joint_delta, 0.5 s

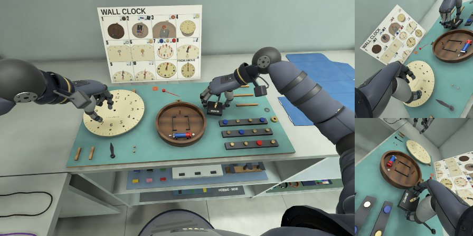R joints 44 50 -39 103 87 -77 -37, 504 -207 54, 0 1 -100, 29 96 1, 51, tips 15 14 124, 24 80 125, 6 80 125, -10 40 65, -21 39 59. L joints 74 61 -68 131 66 -73 41, 455 167 139, -1 0 -100, -88 48 1, 22, tips 16 -21 125, 15 -72 126, 7 -44 74, -10 -40 66, -22 -39 60. Torso joints 675. Camera 123 -10 517, 59 -8 -80, -13 -99 0

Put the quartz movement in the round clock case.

R568400452555470448584484t503535491i498481497m499482495r500500494l501501496 L500500500500500499501499t500500500i500500500r500500500l500500500
